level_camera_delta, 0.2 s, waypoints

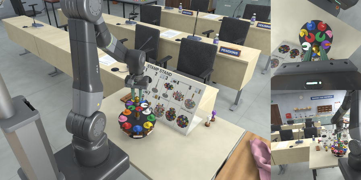R -2 617 857, 0 100 -1, -97 0 23, 25. Base. Camera 850, -1 55 83, 100 2 0

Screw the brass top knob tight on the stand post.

R500500500500500500515 B500500500
